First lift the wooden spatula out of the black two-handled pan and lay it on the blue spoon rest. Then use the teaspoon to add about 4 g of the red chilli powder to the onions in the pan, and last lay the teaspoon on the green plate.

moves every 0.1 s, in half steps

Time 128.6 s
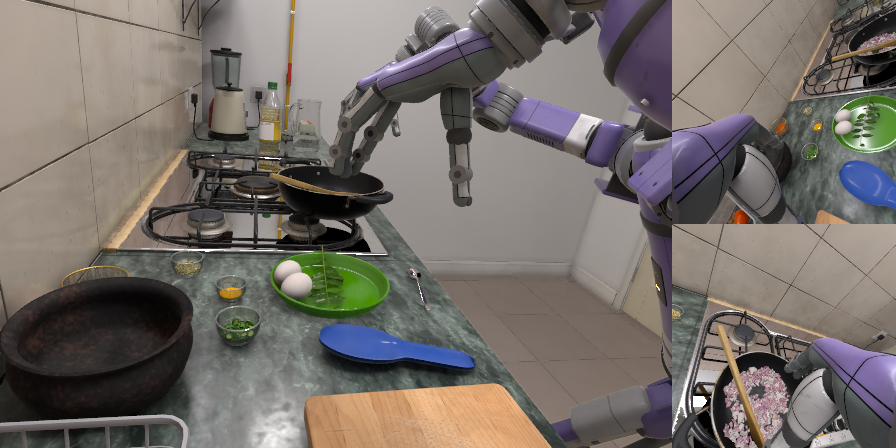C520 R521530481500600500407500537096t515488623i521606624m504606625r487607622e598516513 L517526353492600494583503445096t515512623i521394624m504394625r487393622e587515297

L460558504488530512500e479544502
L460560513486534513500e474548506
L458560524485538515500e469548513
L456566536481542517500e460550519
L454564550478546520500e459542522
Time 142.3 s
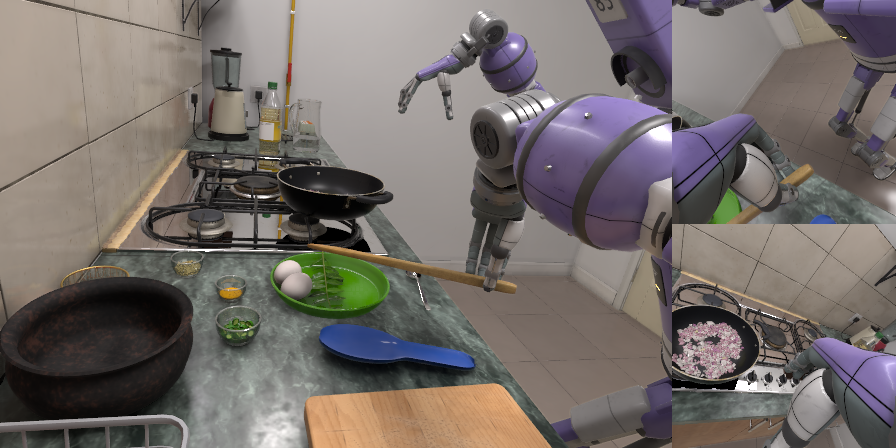C520 R558523520500600500407500537096t515488623i521606624m504606625r487607622e637519534 L559563381495599489459488410007t515467625i522445626m504445625r487445622e581525299

L537532454518470492500e614568456
L540530461517472493500e611562470
L541528470515476494500
L534522477510482493500
L522512486507490497500
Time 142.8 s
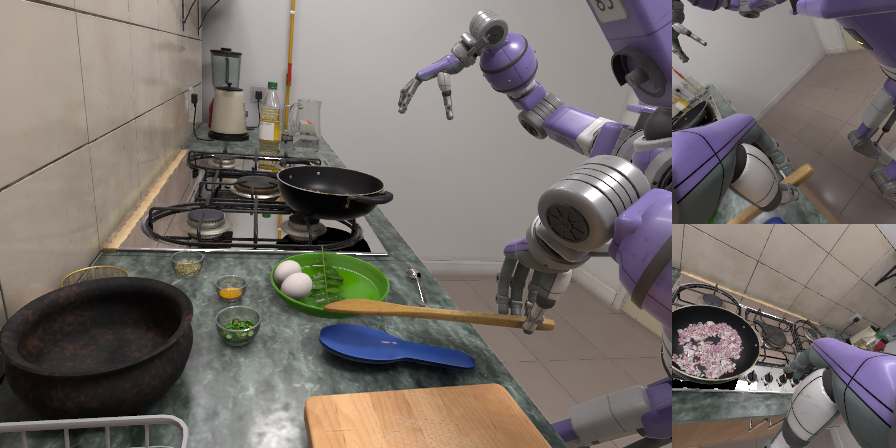C520 R558523520500600500407500537096t515488623i521606624m504606625r487607622e637519534 L570572371503600505484506401007t516467625i522445626m504445625r487445621e609539291

L510506493
L501502497500498500500
hold
hold
L500504500
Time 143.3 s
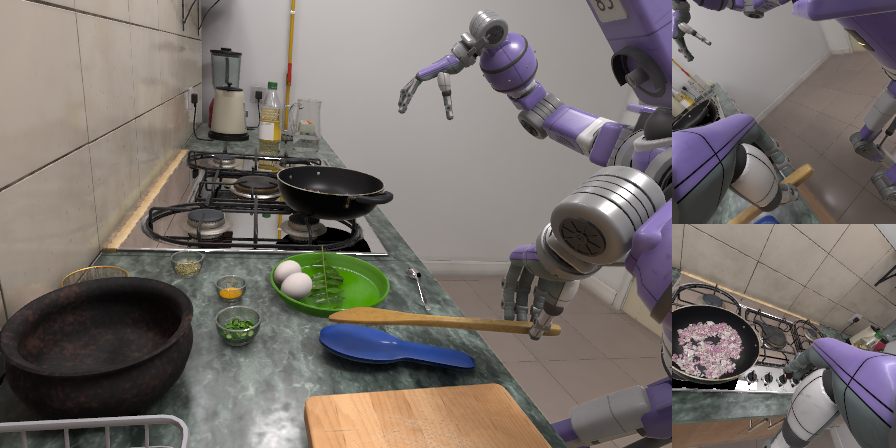C520 R558523520500600500407500537096t515488623i521606624m504606625r487607622e637519534 L571573370503600507486507401007t516467625i522445626m504445625r487445621e612540291

L500508500501500502500
L499516498
L498524496500502504500
L498532496500502504500
L497534499500500506500e513506501
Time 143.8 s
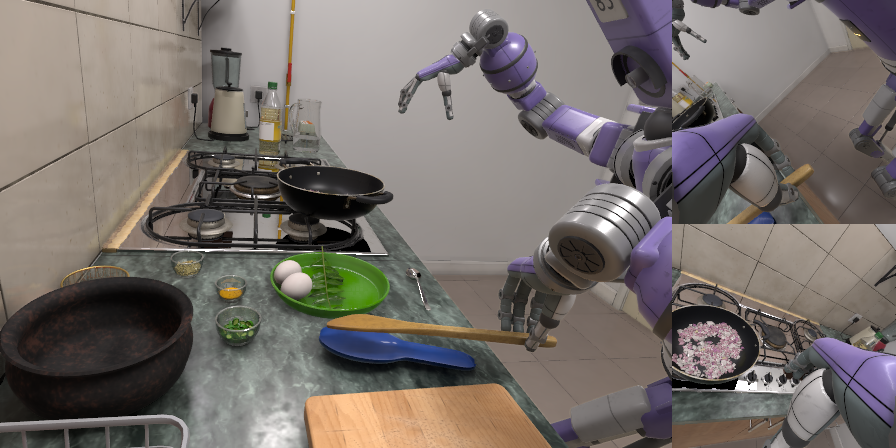C520 R558523520500600500407500537096t515488623i521606624m504606625r487607622e637519534 L571578370501600507485507401007t516467625i522445626m504445625r487445621e614541291

L499534498e515510500
L502530499
L502524499501500502500
L500518500
L500512500
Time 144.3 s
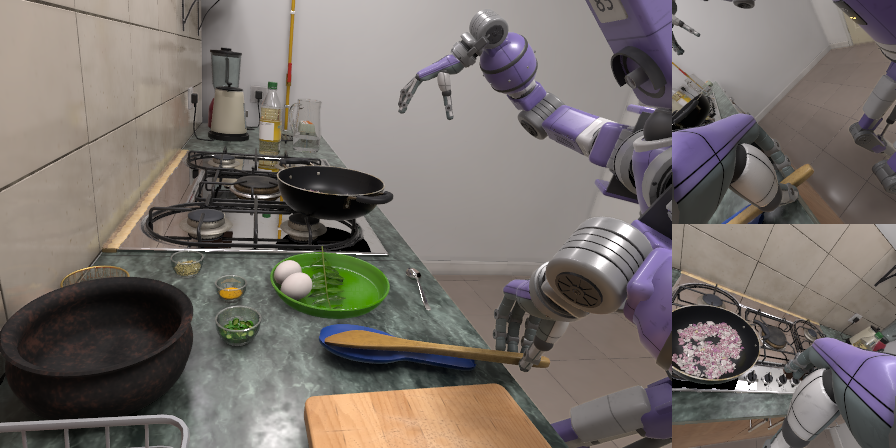C520 R558523520500600500407500537096t515488623i521606624m504606625r487607622e637519534 L571585370499600507485507401007t516467625i522445626m504445625r487445621e616542291

L500506500
hold
L500502500
hold
hold
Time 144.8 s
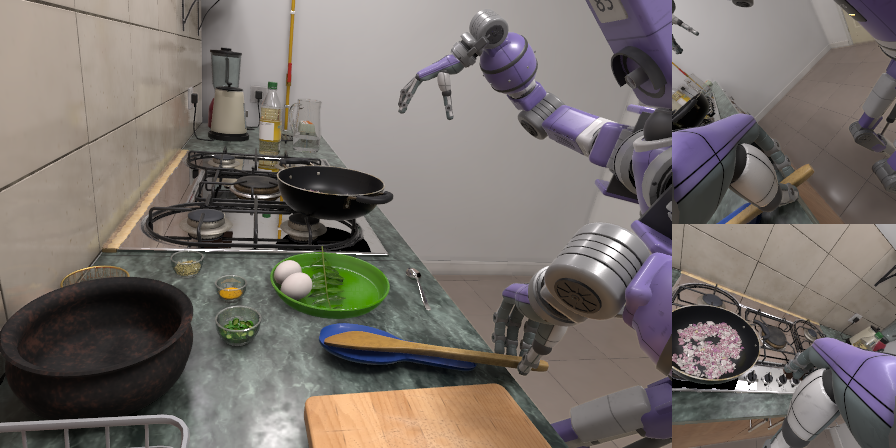C520 R558523520500600500407500537096t515488623i521606624m504606625r487607622e637519534 L571586370499600507485507401007t516467625i522445626m504445625r487445621e617542291

hold
Lt500482494i499509497m500508496r501501500
Lt500494499i500503499m500503499r500501500
Lt500501500i500499500m500499500r500499500
Lt500501500i500499500
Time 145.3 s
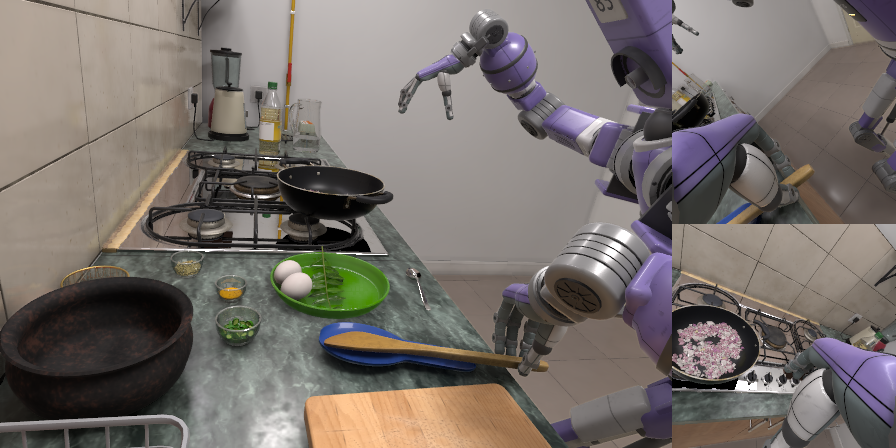C520 R558523520500600500407500537096t515488623i521606624m504606625r487607622e637519534 L571586370499600507485507401009t516469625i522444626m504444626r487445622e617542291

Lt500501500i500498500m500498500r500497500
Lt500502500i500498500m500497500r500497500
Lt500505499i500493499m500493499r500492500
Lt499509499i500488500m500488500r500492500
Lt499507499m500489500r500491500
